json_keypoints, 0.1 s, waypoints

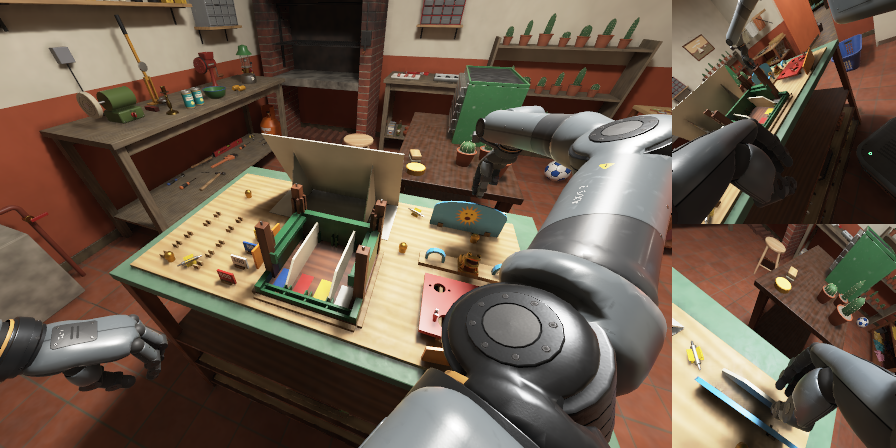R 348 -808 136, -15 28 -95, 50 -81 -32, 16, tips 16 31 124, 25 63 125, 6 63 125, -13 40 67. L 426 80 130, -1 -1 -100, 5 100 -1, 13, tips 16 -32 123, 25 -62 125, 6 -62 124, -13 -40 67. Base. Head -39 40. Camera 116 -55 553, 60 -49 -64, -64 -77 0
{"right": {"points": [366.4, -840.6, 249.8, 339.2, -793.1, 141.5, 356.8, -821.9, 130.3], "thumb": [16.4, 30.9, 123.6], "index": [24.9, 62.9, 124.5], "middle": [5.6, 63.1, 124.9], "ring": [-13.1, 40.3, 67.0]}, "left": {"points": [426.8, 81.0, 249.5, 427.0, 96.6, 129.4, 425.2, 63.5, 129.7], "thumb": [16.3, -31.9, 123.4], "index": [24.8, -61.7, 125.0], "middle": [5.6, -61.5, 124.2], "ring": [-13.1, -39.9, 66.8]}, "base": [0.0, 0.0, 0.000], "head": [-0.689, 0.691]}

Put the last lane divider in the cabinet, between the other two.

{"right": {"points": [366.9, -841.1, 228.7, 340.0, -794.1, 120.2, 357.8, -822.7, 109.1], "thumb": [16.6, 30.9, 124.1], "index": [24.6, 63.2, 125.1], "middle": [5.6, 63.2, 125.0], "ring": [-13.1, 40.3, 67.1]}, "left": {"points": [426.5, 82.1, 248.8, 426.8, 97.8, 128.7, 424.9, 64.3, 129.0], "thumb": [16.4, -31.7, 123.4], "index": [24.4, -62.6, 124.2], "middle": [5.6, -60.8, 124.4], "ring": [-13.2, -39.9, 66.9]}, "base": [-0.1, 0.0, 0.001], "head": [-0.681, 0.691]}
